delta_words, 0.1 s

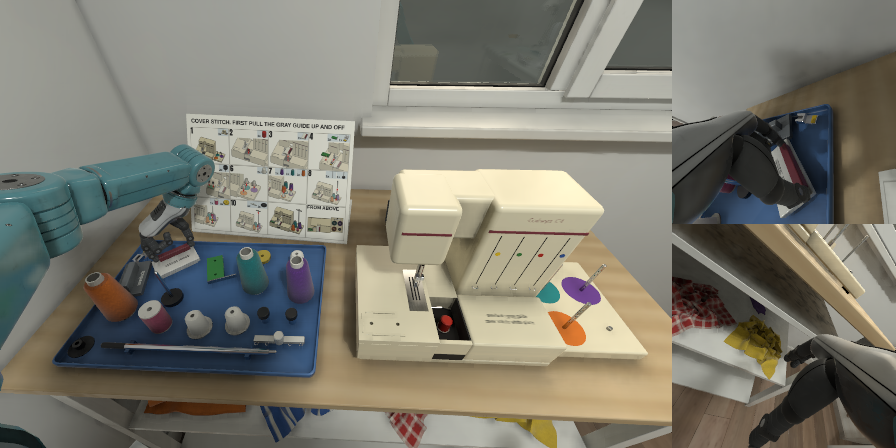R 432 655 20, 0 100 0, 38 0 93, 96, tips 15 -12 123, 21 106 124, 4 106 125. L -388 497 464, 0 100 0, 78 0 62, 42, tips 15 -7 125, 15 -86 125, 6 -44 67. Base. Head 22 42. Camera 1333, 0 67 75, 100 0 0

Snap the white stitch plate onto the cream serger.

R right 0 L right 2 up 27 near 1 tipaway 0 close 14t503466494i503534493m500500498 B500500500
